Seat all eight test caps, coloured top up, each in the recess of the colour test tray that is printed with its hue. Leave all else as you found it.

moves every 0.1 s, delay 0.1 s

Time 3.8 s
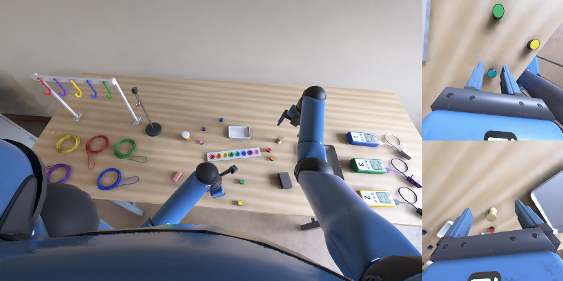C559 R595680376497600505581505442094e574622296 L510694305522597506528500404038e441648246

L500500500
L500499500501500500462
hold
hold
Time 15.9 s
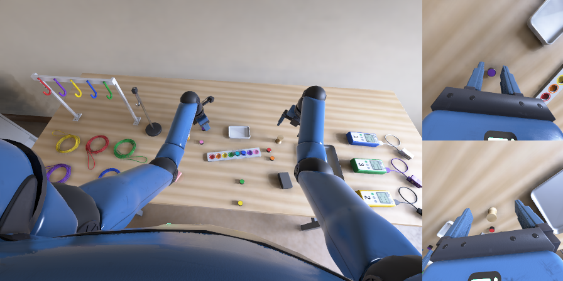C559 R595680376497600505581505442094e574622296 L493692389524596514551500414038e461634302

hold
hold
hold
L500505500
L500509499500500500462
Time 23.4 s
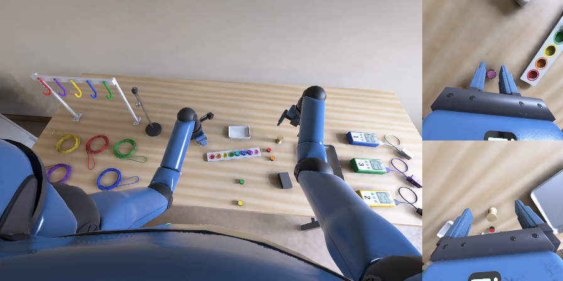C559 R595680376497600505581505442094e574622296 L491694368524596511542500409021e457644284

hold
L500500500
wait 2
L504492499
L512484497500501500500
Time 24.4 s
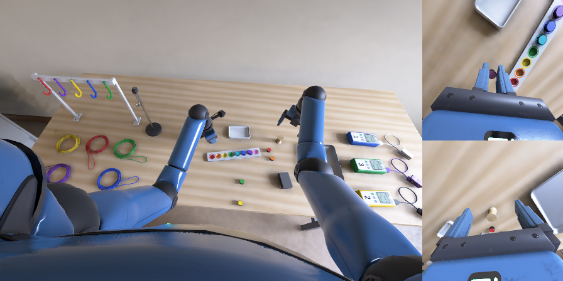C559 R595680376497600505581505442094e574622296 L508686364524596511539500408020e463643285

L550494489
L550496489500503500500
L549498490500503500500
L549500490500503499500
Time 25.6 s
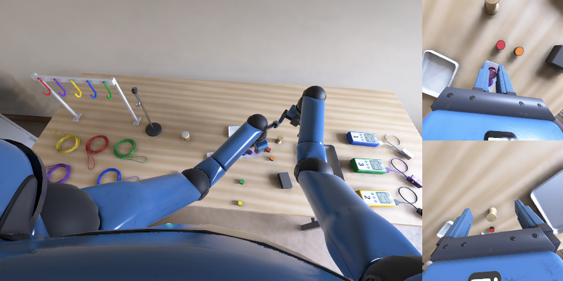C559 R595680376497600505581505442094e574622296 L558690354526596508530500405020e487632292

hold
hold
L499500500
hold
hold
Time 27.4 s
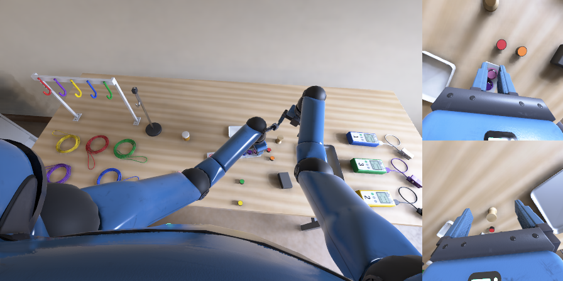C559 R595680376497600505581505442094e574622296 L558694354526596508529500404038e487632292

hold
R500499500500503500500 L499498499
R500499500500516501500 L495491499501500500500
R500500500499530502500 L489483498502500500500
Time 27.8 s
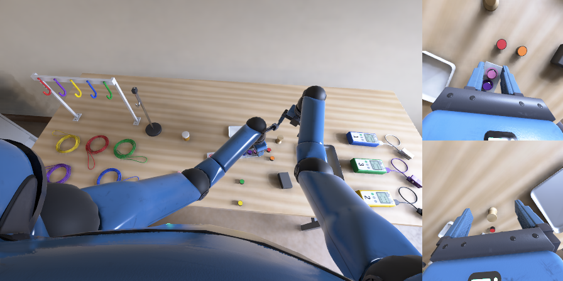C559 R595680376497600505575506434094e574622296 L557692354526596508529501404038e486633291

R500500500499542502500 L474480495504500499500
R499499500498549502500 L459480493505500499540
R499499499498552502500 L452482492505500499540
R499499499499552502500 L452485493505500499540
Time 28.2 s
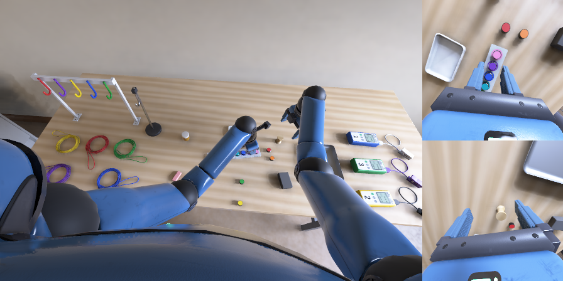C559 R595680376497600505514505401094e574621296 L542683351528595515529507405046e474641282

R500500500499552503500 L452488492505500499540
R500500500499552503500 L452489492505500499534
R501500500498552503500 L452490492505500500500
R500500499498552503500 L452490493505500500500
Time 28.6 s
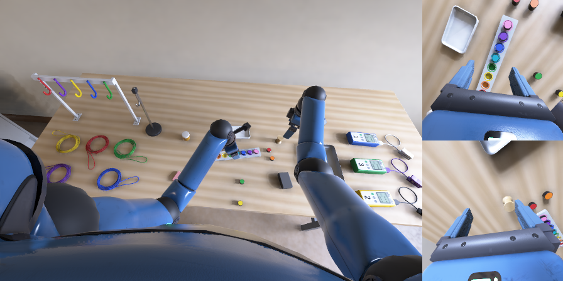C559 R595680376497600505439502421094e574622296 L521678348529593523529514405078e461647271

R500499500498552502500 L451491492505500499500
R499499500498552502500 L451492492505500499500
R499499500499551503500 L451492492505500499500
R500500500499552503500 L451492492505499500500
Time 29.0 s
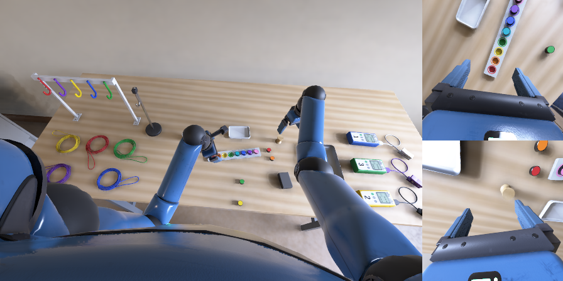C559 R594680376497600505401498488094e574622296 L500674344531590530530520407094e452649258

R501500500499552503500 L452492492505499500500
R501500500499552502500 L453492493505500499500
R500500499498552502500 L456493493505500499500
R499500499498552503500 L463495494504500500500
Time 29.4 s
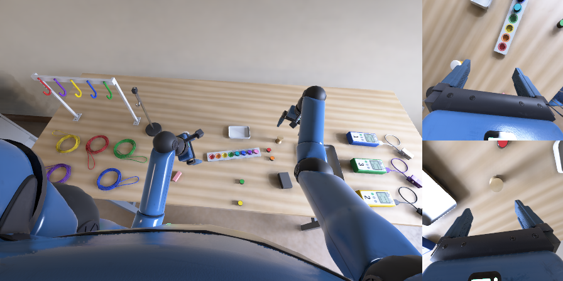C559 R595680376497600505422495563094e574622296 L479671341533587537531527409094e448649246

R500499500499552503500 L474497496503500500500
R501500500499552503500 L485498498
R500500500498552503500 L493499499
R500500500498551503500
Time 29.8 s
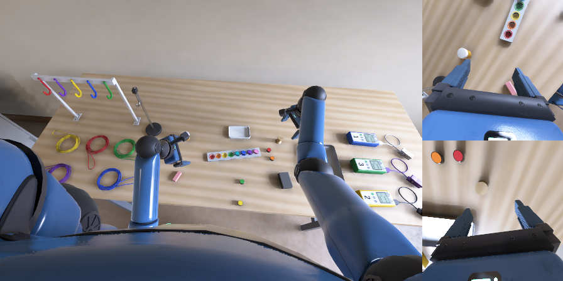C559 R595680376497600505491495599094e574622296 L471670340533586539531529409094e449649242

R500499500499545502500
R499500499499537502460
R491500492500523502460 L500500500
R483501483501510501460
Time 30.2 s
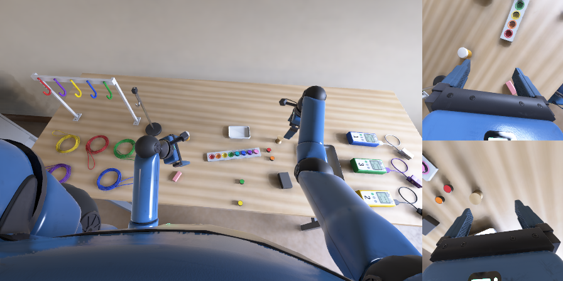C559 R593680374496600505544497590094e573623294 L471670340533586539531529409094e449649242

R473502474501505502500
R465502467501505503460
R461502464501505503463
R461503463501505503500
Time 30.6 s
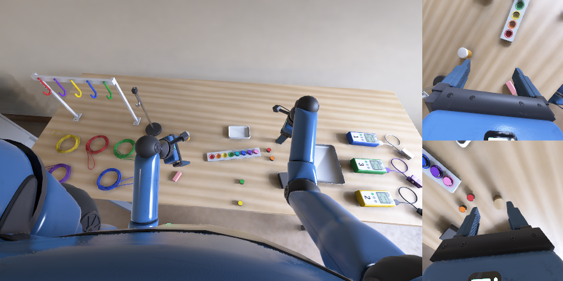C559 R579681361494599508551496586046e566636280 L471670340533586539531529409094e449649243

R461504464501506503500
R461504464501506503500
R461504464501506504500
R461505463501506504500
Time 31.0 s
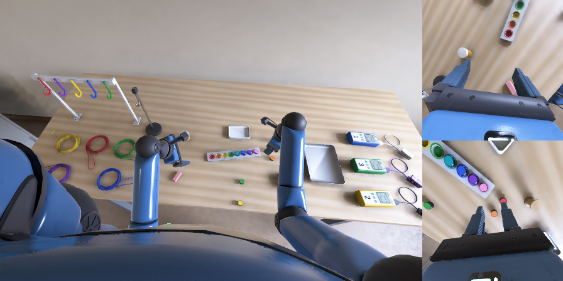C559 R562682345490599511559497580037e559645262 L471670340533586539531529409094e449649243

R461505463501505503500
R461506464501505503500
R462508464501506504500
R463509465501506504500
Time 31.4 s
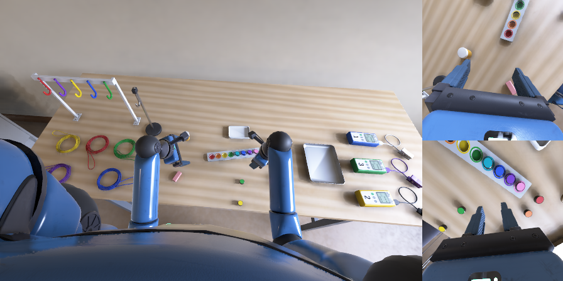C559 R545685329487598514567498575037e555649244 L471670340533586539531529409094e449649243

R467511469500505503500
R473513475500504503500
R483513484501503502500
R492510492
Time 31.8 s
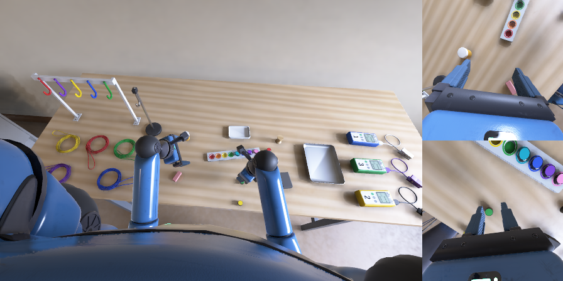C559 R533690318485597516571500570037e556649232 L471670340533586539531529409094e449649243

R497506498
R499503500
R500501500
hold
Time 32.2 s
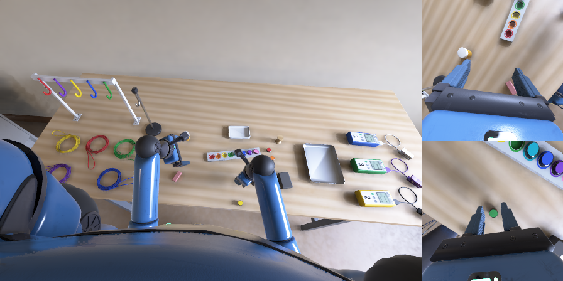C559 R533692318484597516571500570037e556649231 L471670340533586539531529409094e449649243

hold
hold
R500505500
R499509499500500500462
R499507499
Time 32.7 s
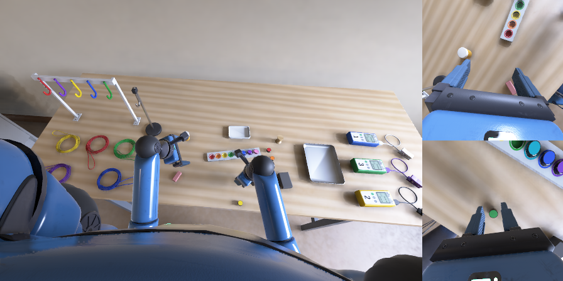C559 R533694317484597516571500570037e556649230 L471670340533586539531529409094e449649243

hold
hold
hold
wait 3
R499490505
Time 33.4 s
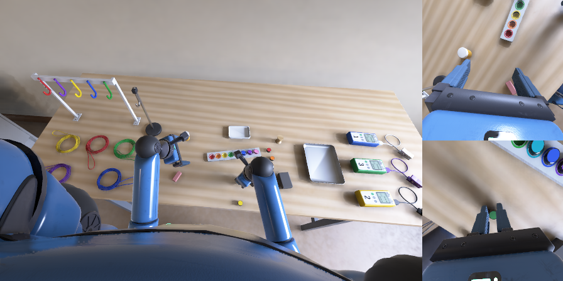C559 R532695317484597516571500570020e556649230 L471670340533586539531529409094e449649243

R496480513
R491478528
R487482542
R485489549499499500500
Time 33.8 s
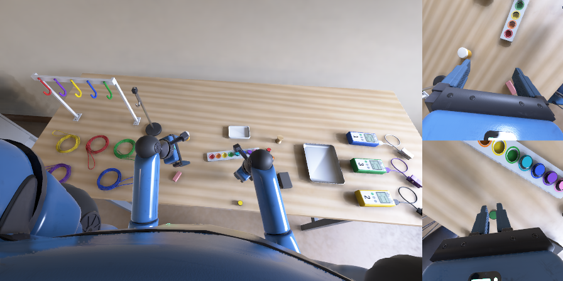C558 R530687327484597516571500570020e553649244 L471669340533586539531529409094e449649243

R485496550
R486503545
R488508537
R493510523 L500499499501500500500
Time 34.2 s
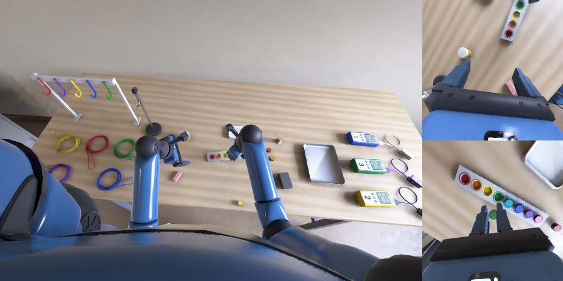C559 R523687347484598515571501571020e549644263 L471670340533586539531529409094e449649242

R497509510
R499507502
R500503500
L500500500
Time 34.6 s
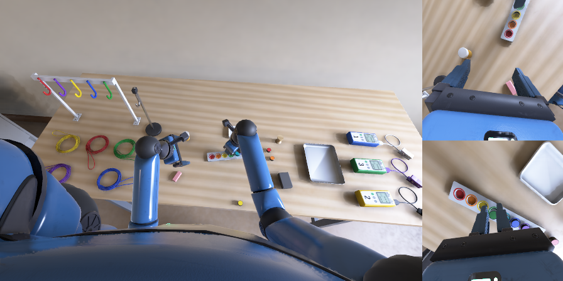C559 R522690351484598516571500571020e549643265 L471670340533586540531530410094e449648242

hold
R500500500
hold
R500500500
R500503500
R500506500
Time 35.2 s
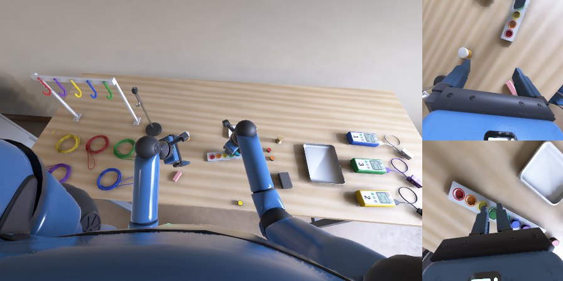C559 R522690352484597516571500571020e549643265 L471670340533586540531530410094e449648242

R500507500
R500507500
R500505499
hold
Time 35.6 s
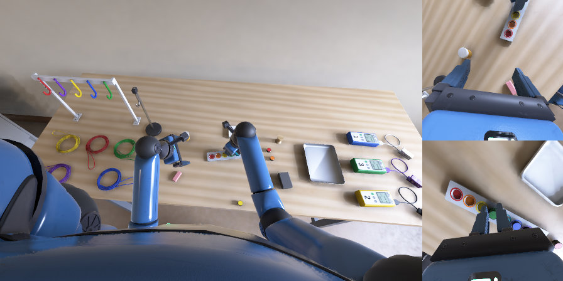C559 R522694352484598516571500571020e549643265 L471670340533586540531530410094e449648242

hold
R500500500500499500518
hold
hold
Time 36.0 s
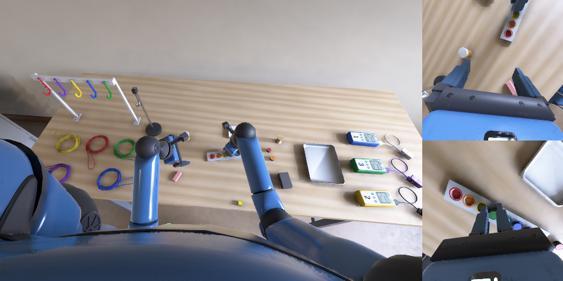C559 R522694351484597516570500571020e549643265 L471670340533586540531530410094e449648242

hold
R500500500
hold
R500496498
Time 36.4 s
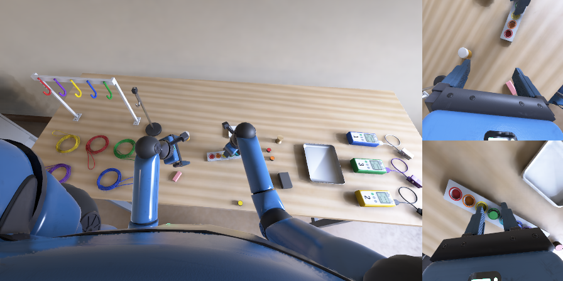C559 R522694351484597516570500571038e549643265 L471670340533586540531530410094e449648242

R501489494
R502486483
R504486468500499500500
R505488459
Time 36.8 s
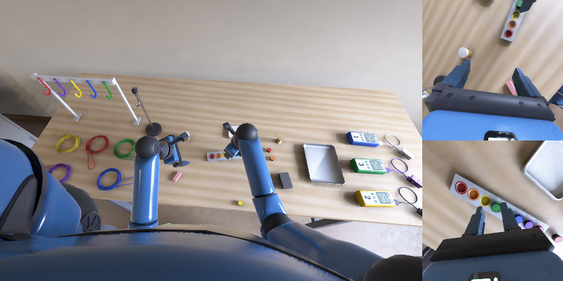C559 R523689343484597516570500572038e550646258 L471670340533586540531530410094e449648242

R505491456500499500500
R505495456500498500500
R505498457499498500500
R504499457
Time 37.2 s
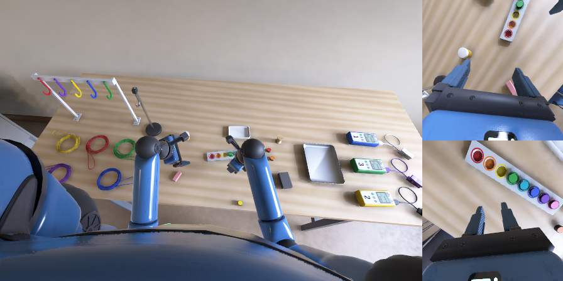C559 R525686325484597516568500573038e554649241 L471670340533586540531530410094e449648242

R504500457499499500500
R505502457
R505504457499498500500
R505507460
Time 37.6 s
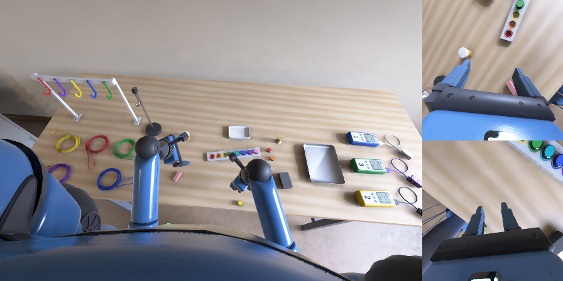C559 R527687306484598514567500574038e559649223 L471670340533586540531530410094e449648242

R504509466500499500500
R503510475
R501509486
R500507495
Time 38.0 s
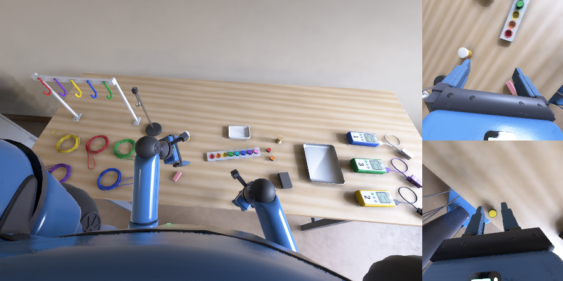C558 R528691294483598515566500575038e563646211 L471670340533586540531530410094e449648242

R500504499
R500502500
hold
hold
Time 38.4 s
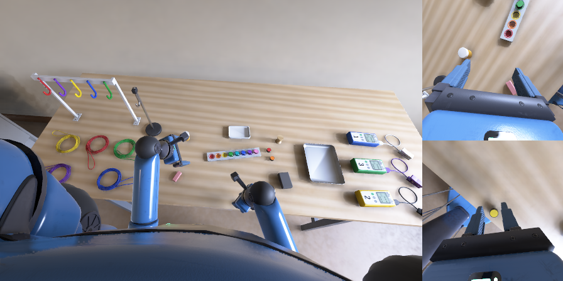C559 R528692294483598514566500575038e563646211 L471670340533586540531530410094e449648242

hold
R500505500
R500510500500499499462
R500507500
R500502500500500500500
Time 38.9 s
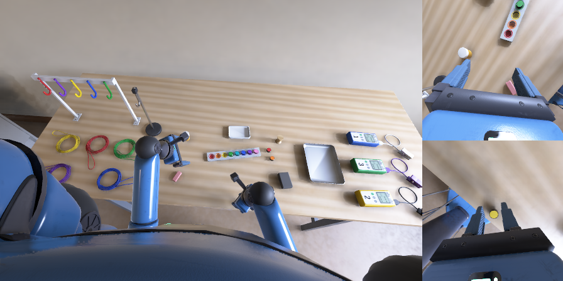C559 R529695294484598514566500576038e563646211 L471670340533586540531530410094e449648242

hold
hold
hold
hold
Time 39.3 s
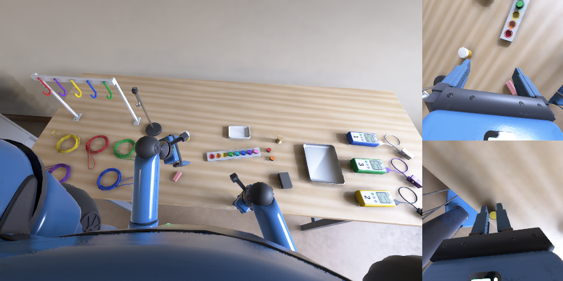C559 R528695294484598514566500575020e563646210 L471670340533586540531530410094e449648242

hold
R499491505
R497482512
R493481528
R489484543
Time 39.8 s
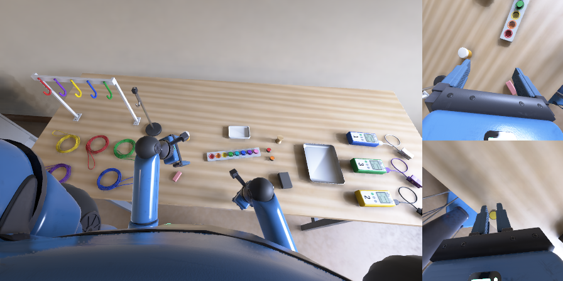C558 R527689301484598515566500575020e561648218 L471669340533586540531530410094e449648242

R487488551
R487492551
R487495550
R487497550
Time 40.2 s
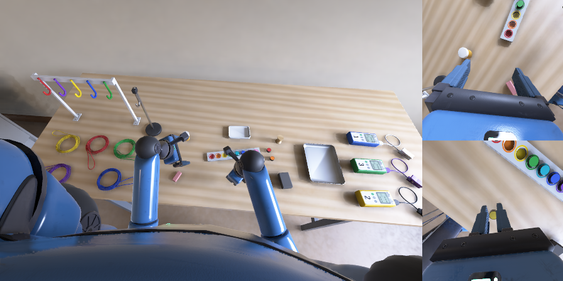C559 R521685322484598514566500575020e553649241 L471670340533586540531530410094e449648242

R487500549
R487502549
R489506544
R491509536
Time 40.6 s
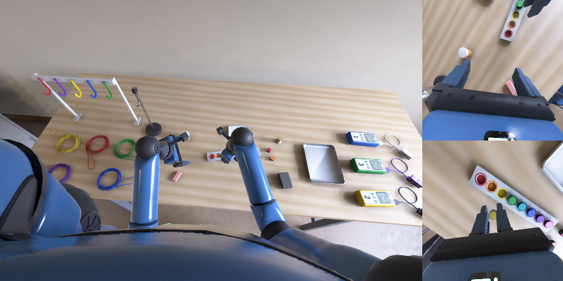C559 R516686344484598513566500575020e548645261 L471670340533586540531530410094e449648242

R494509523
R498508511
R500506503
R500503500
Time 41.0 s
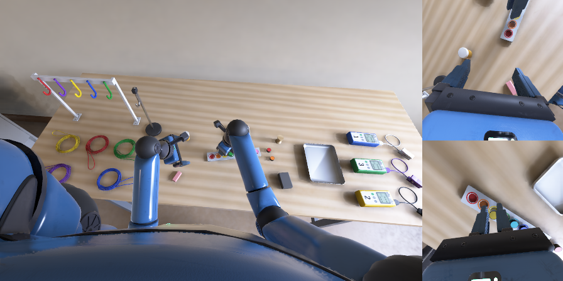C559 R514690350484598514566500575020e546643266 L471670340533586540531530410094e449648242

hold
hold
hold
R500503500
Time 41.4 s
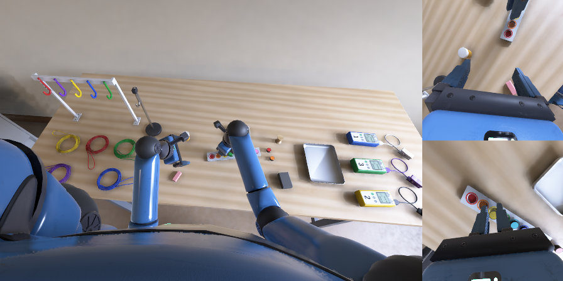C559 R514690350484598514566500575020e546643266 L471670340533586540531530410094e449648242

R500506500
R499508500
R499508500
R500505500
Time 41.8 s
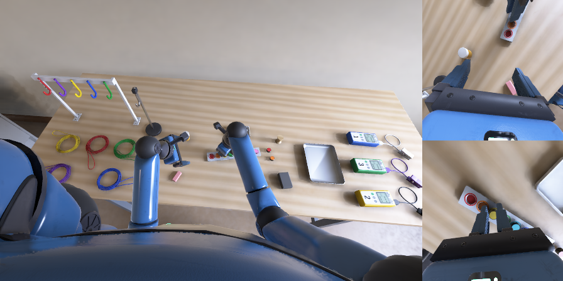C559 R514694351484598514566500575020e546643266 L471670340533586540531530410094e449648242

hold
hold
R500500500
hold
hold
hold
R500500500500500500518
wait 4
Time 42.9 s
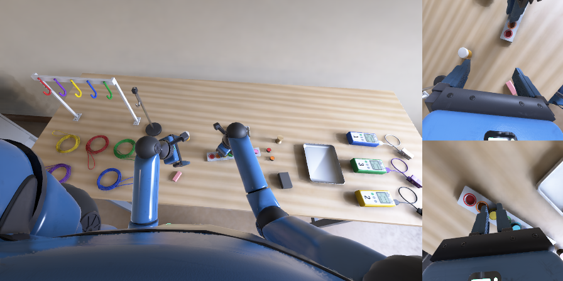C559 R514694351484598514566500575025e546643266 L471670340533586540531530410094e449648242

hold
R501497500
R505491499500501500500
R514486498500503500500
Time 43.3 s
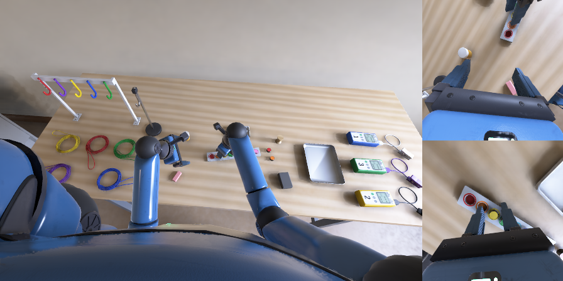C559 R514693351484598514566500575038e546643266 L471670340533586540531530410094e449648242

R529486498500504501500
R541488498501504501500
R544491497501504500500
R543494497500504500500
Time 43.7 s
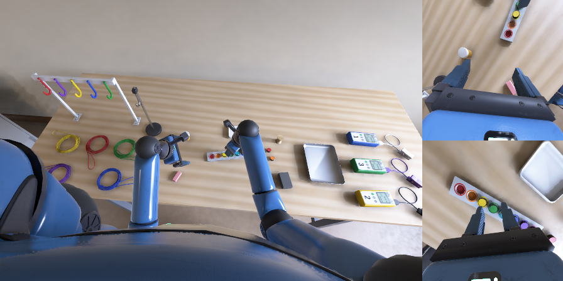C559 R528687350484597516570500571038e551645262 L471670340533586540531530410094e449648242

R543496497500504500500
R543498497500504500500
R543500497500504500500
R543502497501504500500
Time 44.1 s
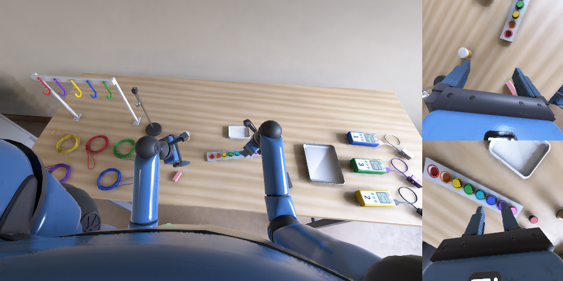C559 R547686348484597517574500567038e556645260 L471670340533586540531530410094e449648242

R543504496501504500500
R541506496500504500500
R535508497500504500500
R527509499501503500500
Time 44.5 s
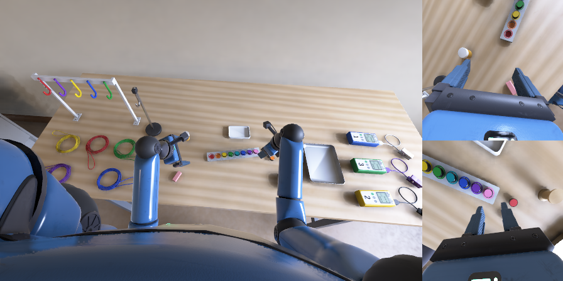C559 R565688347484597519578500562038e561646258 L471670340533586540531530410094e449648242

R516509499500502500500
R507507499
R502504500
R500502500
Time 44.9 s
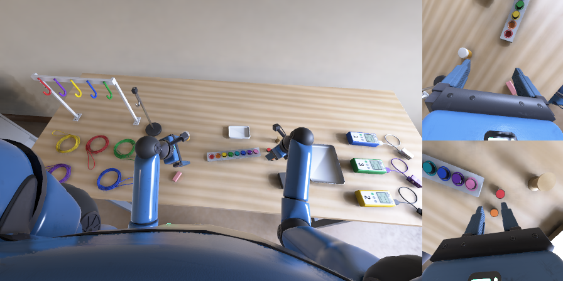C559 R572692346485597519580501560038e562646258 L471670340533586540531530410094e449648242

hold
R500500500
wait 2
R500505500
R500509500500500500462
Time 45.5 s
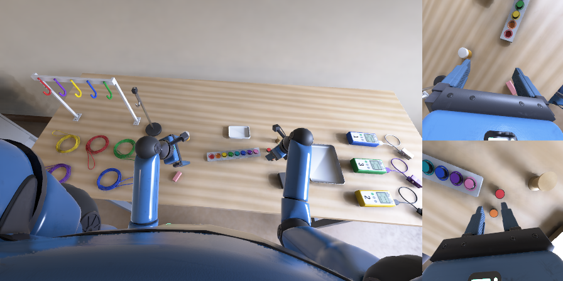C559 R572692347485597519580500560038e562646258 L471670340533586540531530410094e449648242

R500507500
R500502500
hold
hold
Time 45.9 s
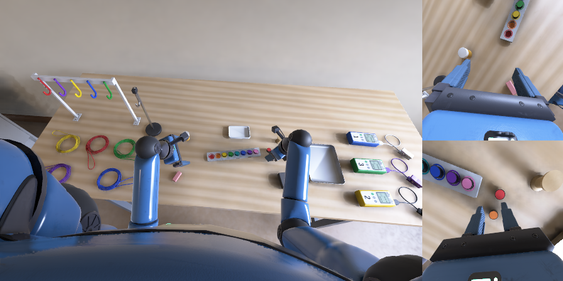C559 R572695347485597519580500560026e562646258 L471670340533586540531530410094e449648242

hold
hold
hold
R495492500
R488484500500499500500
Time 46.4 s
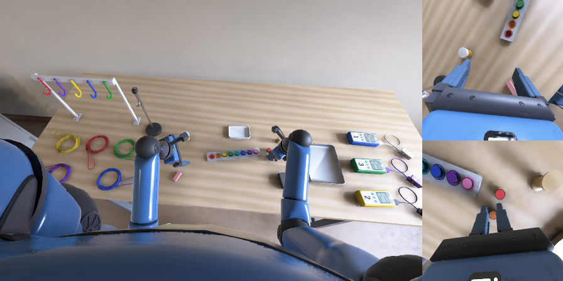C559 R571694346485597519580501560020e561646258 L471670340533586540531530410094e449648242

R472482501500497500500
R457484502500496500500
R451488502500495500500
R452491503500495500500
